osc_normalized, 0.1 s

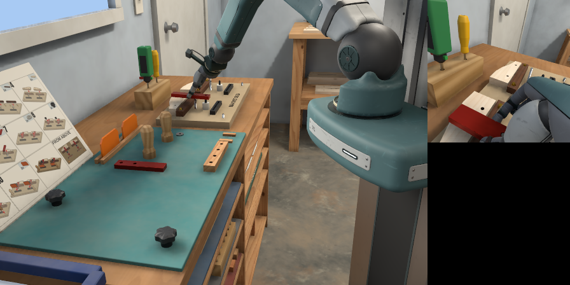R 272 -696 880, 50 -21 -84, -40 -92 -1, 14, tips 16 25 124, 15 63 125, 7 45 62. Base. Camera 569 675 1284, -24 -89 -39, -96 28 -3

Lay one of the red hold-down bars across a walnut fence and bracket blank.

[0.002, -0.001, -0.013, 0.000, 0.000, 0.000, 0.99, 0.000, 0.000, 0.000, 0.000, 0.000, 0.000, 0.000, 0.000, 0.000, 0.000, 0.000, 0.000]
